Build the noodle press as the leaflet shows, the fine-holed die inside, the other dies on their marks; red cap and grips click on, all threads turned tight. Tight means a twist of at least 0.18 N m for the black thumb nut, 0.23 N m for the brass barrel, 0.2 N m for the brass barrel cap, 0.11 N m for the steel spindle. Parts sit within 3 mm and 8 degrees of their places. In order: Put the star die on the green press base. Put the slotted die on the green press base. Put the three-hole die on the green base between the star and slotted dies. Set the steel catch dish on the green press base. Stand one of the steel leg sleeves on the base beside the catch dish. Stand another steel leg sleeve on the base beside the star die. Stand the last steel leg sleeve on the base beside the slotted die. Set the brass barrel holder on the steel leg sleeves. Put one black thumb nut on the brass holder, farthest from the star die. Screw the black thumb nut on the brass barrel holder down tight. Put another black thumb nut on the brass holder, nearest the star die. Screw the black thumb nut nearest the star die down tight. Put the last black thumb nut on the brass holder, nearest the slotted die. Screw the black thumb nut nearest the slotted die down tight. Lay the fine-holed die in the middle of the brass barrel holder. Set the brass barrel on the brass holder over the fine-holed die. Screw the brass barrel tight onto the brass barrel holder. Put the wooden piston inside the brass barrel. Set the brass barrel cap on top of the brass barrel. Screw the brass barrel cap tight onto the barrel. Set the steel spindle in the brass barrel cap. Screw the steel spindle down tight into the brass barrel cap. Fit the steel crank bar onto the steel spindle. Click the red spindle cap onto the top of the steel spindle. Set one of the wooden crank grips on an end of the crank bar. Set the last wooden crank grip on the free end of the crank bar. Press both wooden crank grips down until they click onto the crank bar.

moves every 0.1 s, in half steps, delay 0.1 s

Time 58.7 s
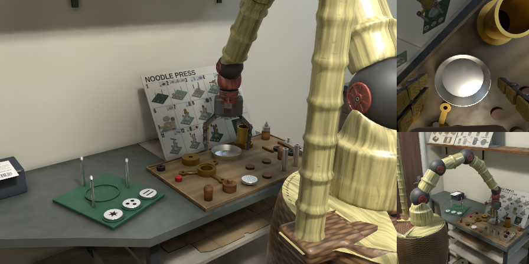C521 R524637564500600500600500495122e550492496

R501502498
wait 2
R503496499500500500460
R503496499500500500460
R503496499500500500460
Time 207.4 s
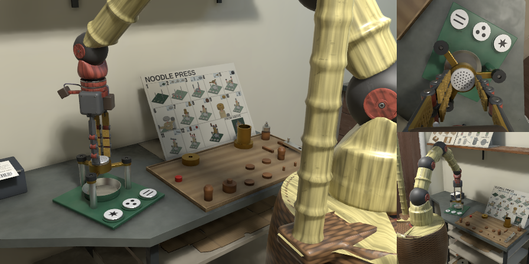C521 R433613495499600501492501400045e509481453

R503502499
hold
hold
R503500499500500500523
hold
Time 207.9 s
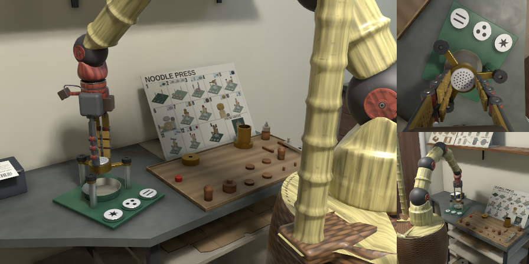C521 R433614495499600501492501400045e508482453

hold
hold
hold
R505496498
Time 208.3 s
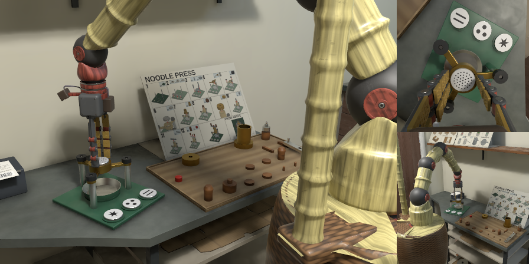C521 R433614495499600501492501400056e508482453

hold
hold
R506486502500498500500
R512466508500492500500
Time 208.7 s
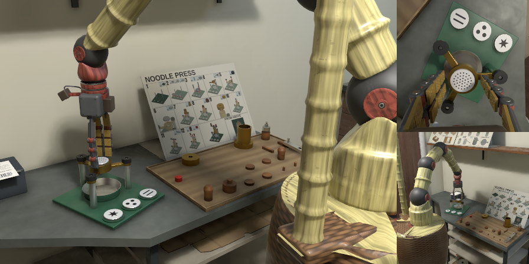C521 R433614495499600501492501400068e508482453

R534456529500486500500
R568462555499478502500
R596480578500474500500
R608492590500472500500
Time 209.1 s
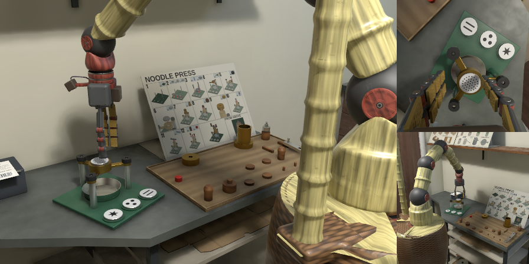C521 R440608501498600501501501400068e514477455

R610500593501470498500
R610502593501468498500
R608500592501470498500
R610500593500470500500
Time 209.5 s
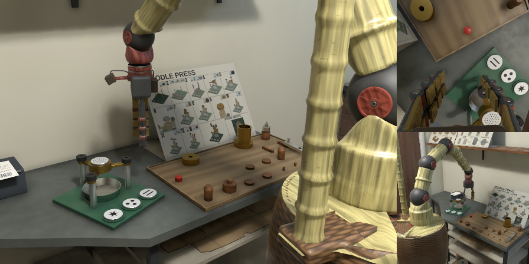C521 R462608520498600500522501403068e525474463

R612500592501470498500
R612502592501470498500
R610502593501470498500
R610502593503468499500
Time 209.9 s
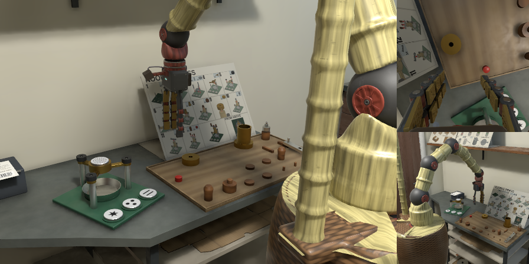C521 R485608539499600500542500409068e536475473

R610500593503468499500
R610500591503470499500
R610502593501470498500
R610502593501470498500
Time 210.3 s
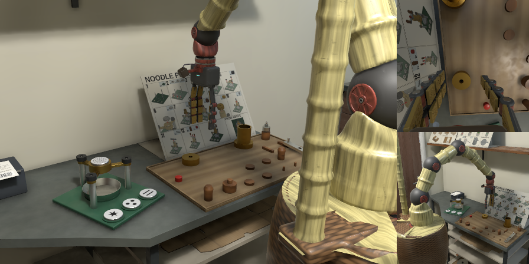C521 R507610558499600500561500421068e546478483

R607504590503470499500
R600502585503472499500
R588502575503476499500
R574504562503480499500
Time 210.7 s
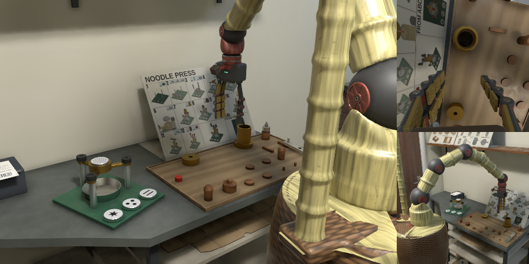C521 R529611577500600500577500436068e556483493

R555508544503484499500
R534512529
R517512512501496498500
R505506504
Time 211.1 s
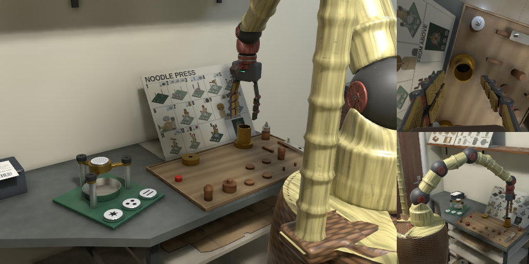C521 R541613588500600500583500445068e561489499

hold
R499496496502500501500
hold
hold
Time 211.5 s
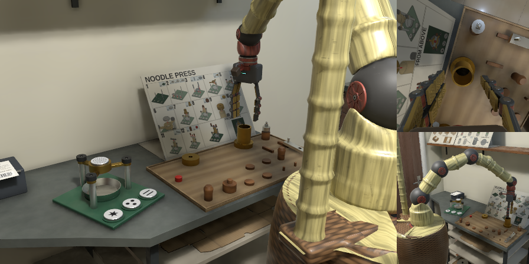C521 R542614588500600500584500445068e562490500

R499520497
R498544495
R498558493
R499550497
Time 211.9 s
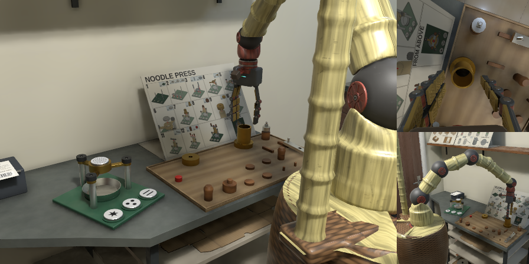C521 R542619588500600500584500445068e561492501

R499536497
R501524496
hold
R501500496
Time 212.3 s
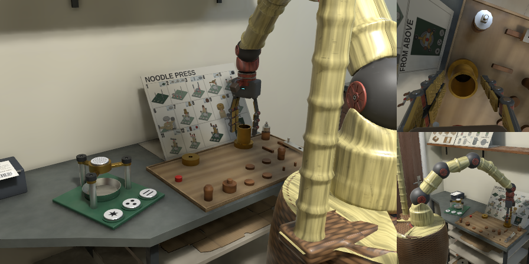C521 R541628588500600500584500445068e560497504

hold
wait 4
R499496497
hold
hold
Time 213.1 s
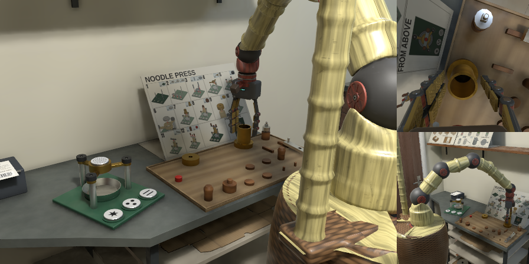C521 R541628588500600501584500445068e560497504

hold
R501496498502500501460
R501496498502500501460
R501496496500500500460
hold
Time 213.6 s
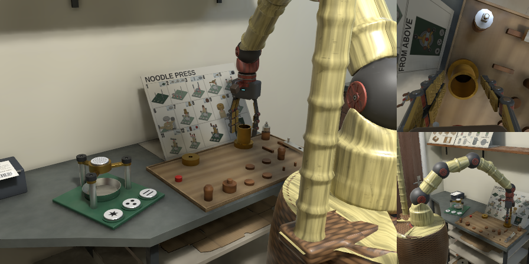C521 R541628588500600501584501445067e560497503

R501498498500500500460
R501496498500500500460
R501496498500500500460
R501496498500500500490
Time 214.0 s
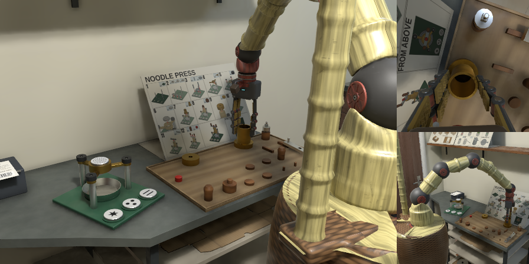C521 R541628588500600501584500445049e560497504

R501496498500500500490
R501496498500500500490
hold
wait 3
R493474491500480500500
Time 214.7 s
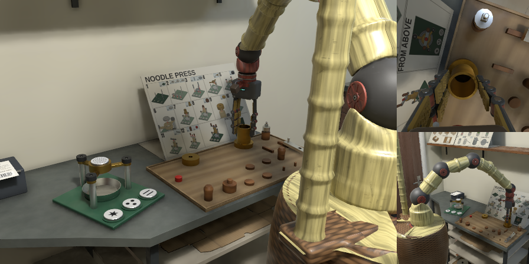C521 R541628588500600501584500445049e560497504

R481454481500458500500
R454440461502432501500
R429444435499414502500
R411454421498404499500
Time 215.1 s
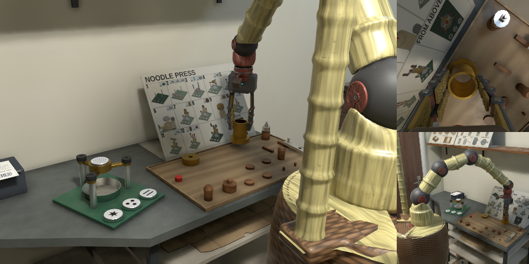C521 R535621582499600501597501478049e559491499

R407462419498402499500
R407470419498400499500
R409472420497400501500
R410472418497402501500
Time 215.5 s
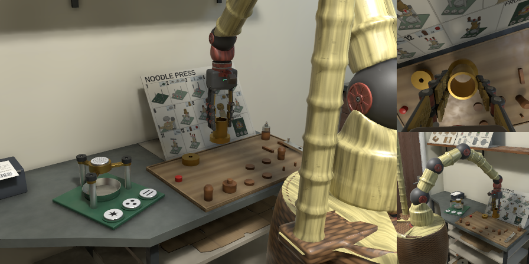C521 R516614566500600500589500546049e550482489

R410470418499402502500
R410470418499400502500
R409470420499400502500
R409472420498400499500
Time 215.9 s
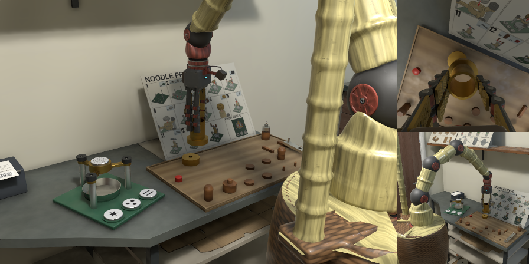C521 R497610549500600500537500593049e542477479

R409472420498402499500
R411472421499402502500
R411472421499400502500
R411470421499400502500
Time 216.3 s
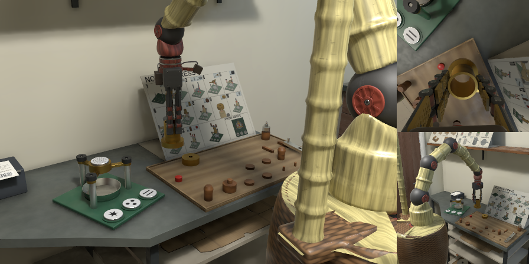C521 R478605533501600501468500595049e534473470

R409470420499402502500
R411472421499402502500
R411472421499400502500
R411472421497400501500
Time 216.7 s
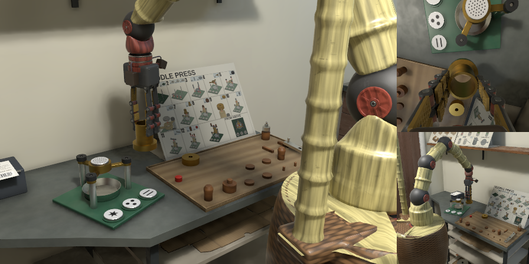C521 R459601517501600501414500551049e526472460

R412474423497404501500
R419480428499412502500
R429486435499422502500
R446494449499436502500
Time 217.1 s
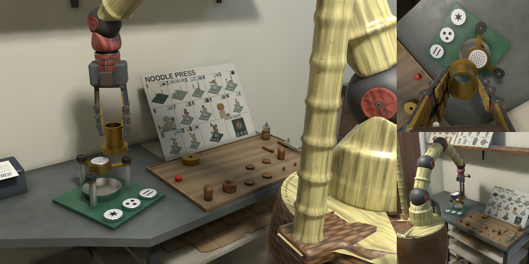C521 R441597501500600501401500488049e518473453

R462502464499452502500
R481514481499470502500
R496518492499484502500
R504512499499494502500
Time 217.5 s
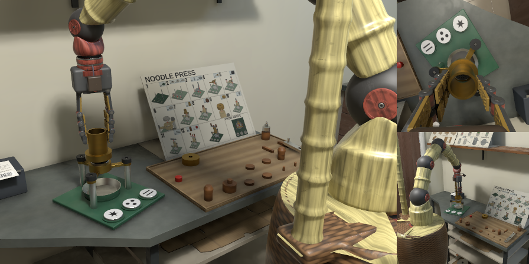C521 R433599495500600501409500458049e513475450

hold
hold
R503492499500500500500
hold
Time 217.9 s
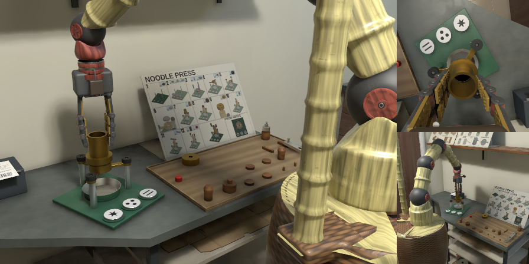C521 R433601495499600501410499457049e512476450

R502498501
R504502501
R504504499
R504502499
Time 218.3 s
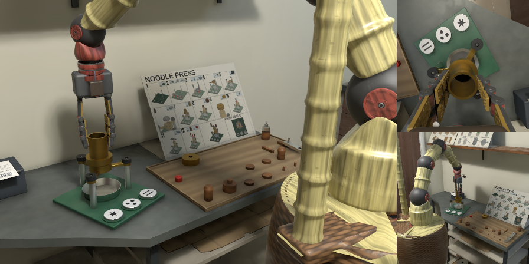C521 R433602495499600501410500457049e512477451

R503502499
R503502499
hold
hold
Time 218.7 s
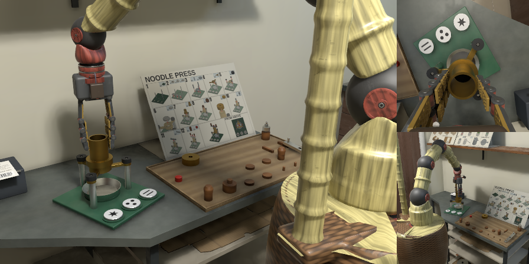C521 R433603495499600501410500457049e512477451

R503498497500548500500
R503498497500594500500
R503498497500618500500
R501498496499620502500
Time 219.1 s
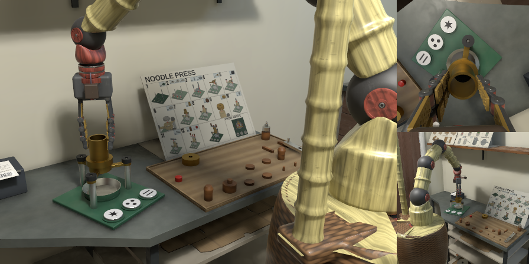C521 R433603495499600501400499497049e512477451

R501498496499620502500
R501498496499620502500
R501496496499620502500
R501496496499620502500
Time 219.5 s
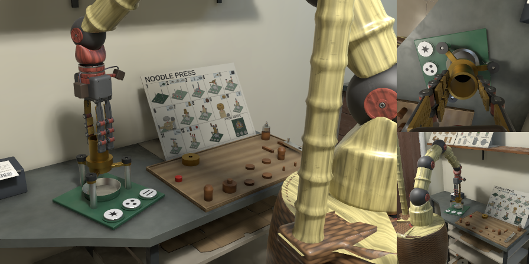C521 R433603495500600501431499573049e511478451

R501496496501620503500
R501496496501622503500
R501496498501622503500
R501496498500620500500
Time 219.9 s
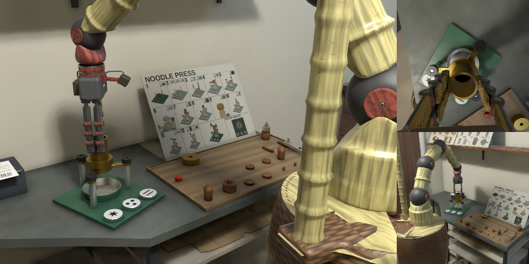C521 R434604495500600501509499600049e511477451

R501496498500620500500
R501496498502612501500
R501494498501574503500
hold
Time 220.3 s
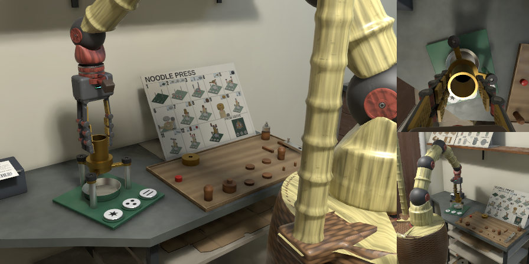C521 R433604495500600501578500563049e511478451

hold
hold
R501498498500502500510
R501498498500502500506
hold
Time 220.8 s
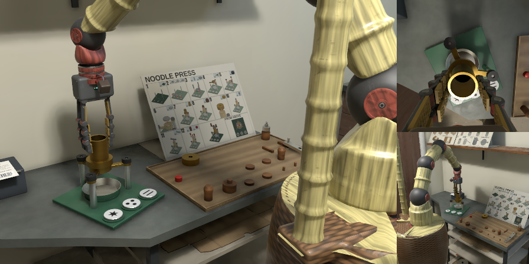C521 R433604495500600501581500558049e511478451

hold
hold
hold
R513496487
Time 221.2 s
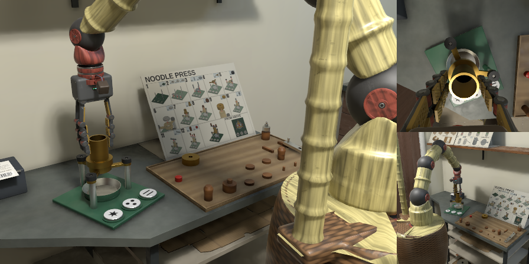C521 R433604495500600501581500558055e511478451

R528498467
R531500464
R524498485
R503496516
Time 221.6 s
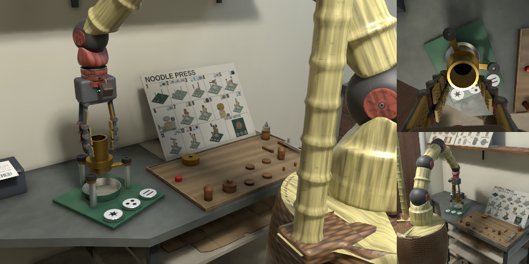C521 R437604490500600501581500558055e513475448

R484498535500500500500
R471498547
R470498551
R474496533
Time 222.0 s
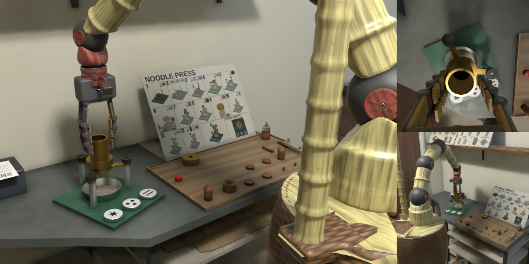C521 R434604495500600501581500558056e512478451

R482496502
R500494468
R525494445
R540494444
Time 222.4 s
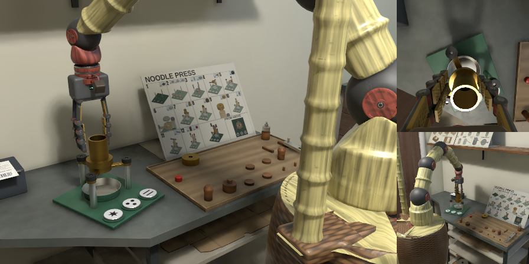C521 R430605498500600501581500558056e509480452

R538494458
R526496481
R516498503
R501498522
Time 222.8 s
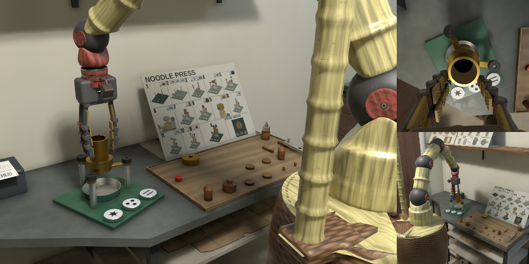C521 R437604489499600502581500558055e514475448

R486496533
R475496542
R470496549
R474496533
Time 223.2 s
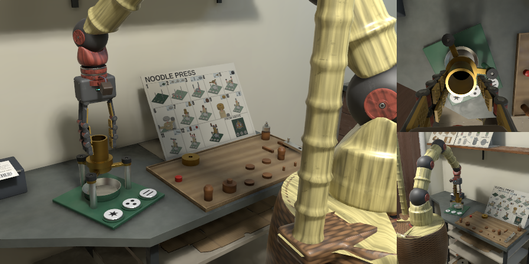C521 R434604495500600501581500558056e512478451

R482496504
R500496470
R525494445
R540494444
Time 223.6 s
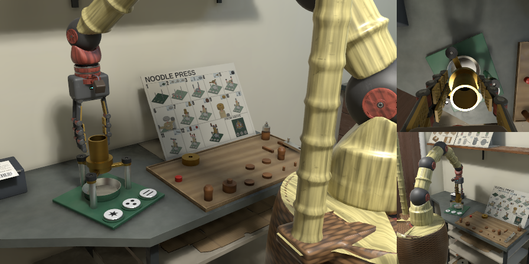C521 R430605498500600501581500558056e509480452

R538494456
R526494481
R516498503
R501498522
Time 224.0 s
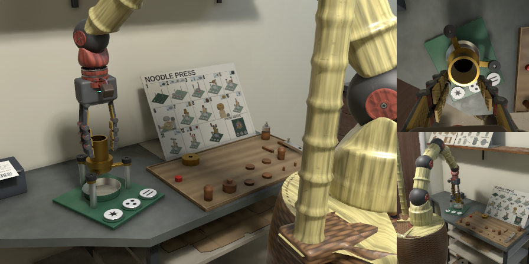C521 R437604489499600502581500558055e514475448

R486498533
R474494544
R470496549
R474496533
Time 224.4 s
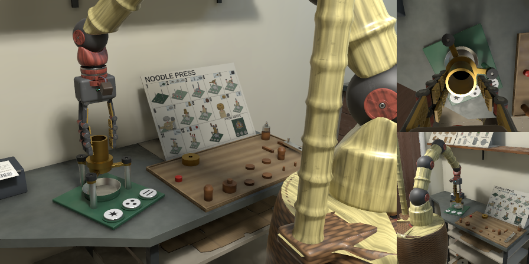C521 R434604495500600501581500558056e512478451

R482496504
R500494470
R525494445
R541494442
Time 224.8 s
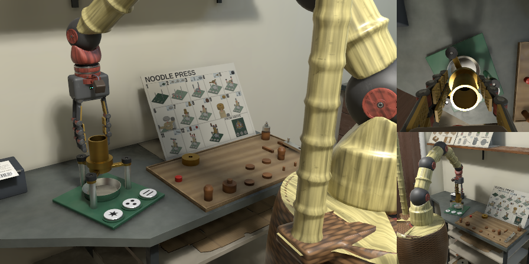C521 R430605498500600501581500558056e509480452

R538494456
R526496481
R515498505
R501498522
